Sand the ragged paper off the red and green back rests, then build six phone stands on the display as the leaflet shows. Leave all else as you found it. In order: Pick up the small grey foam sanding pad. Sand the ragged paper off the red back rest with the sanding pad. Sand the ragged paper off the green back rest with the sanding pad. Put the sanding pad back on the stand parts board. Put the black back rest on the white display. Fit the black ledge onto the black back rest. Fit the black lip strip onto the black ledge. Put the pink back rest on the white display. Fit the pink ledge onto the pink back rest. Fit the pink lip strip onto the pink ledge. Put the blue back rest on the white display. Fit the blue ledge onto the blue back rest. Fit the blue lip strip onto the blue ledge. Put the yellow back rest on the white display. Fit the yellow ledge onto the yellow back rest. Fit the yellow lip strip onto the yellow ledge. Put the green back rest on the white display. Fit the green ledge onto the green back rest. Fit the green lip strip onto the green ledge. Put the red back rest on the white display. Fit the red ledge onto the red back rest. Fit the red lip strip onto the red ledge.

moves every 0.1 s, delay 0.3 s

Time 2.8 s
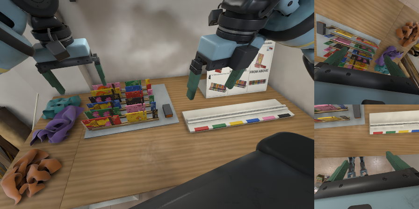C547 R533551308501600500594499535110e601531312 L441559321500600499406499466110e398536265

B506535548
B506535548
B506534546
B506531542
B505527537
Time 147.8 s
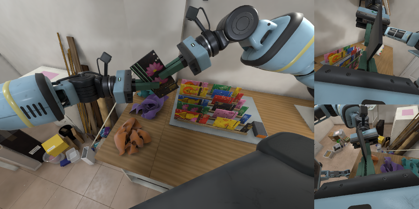C547 R500551326417555488486500599013e613545306 L500558325599504514514499401003e393543262

R502499500
R512493501
R523486503
R533487506500500498500
R539493508500501496500
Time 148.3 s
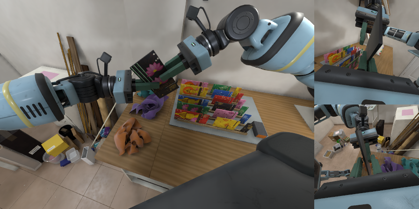C547 R502549327417555488486500599026e614545304 L500558325599504514514499401003e393543262

R538507511499504491500e517495484
R537521512499505485500e512494488 Le500497500
R538528513499506483500
R539531513499507483500
R541533514499507482500
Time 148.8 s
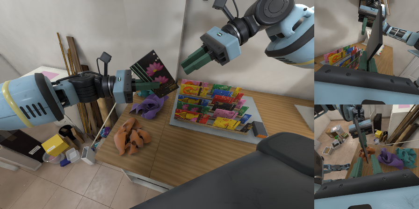C547 R522550331425566491491502600026e623542297 L500558325599504514514499401003e393542262

R541531514499506482500
R541531513499506482500
R541531513499506482500
R542531513499506482500
R541530513499507483500
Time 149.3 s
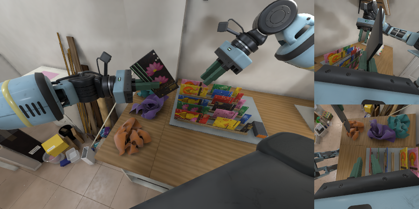C547 R545567339450586498504505600026e627543292 L500558325599504514514499401003e393542262

R541530513499507483500
R541529513500506482500e501500499
R537526511500506482500e499499501
R532522510499506484500
R526523508499505488500
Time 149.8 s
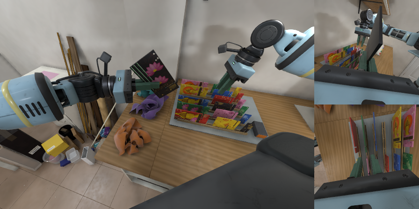C547 R568584346481598500518503598026e628544290 L500558325599504514514499401003e393542262

R520525506500503492500
R512525504
R506522502
R503513501
R501504500
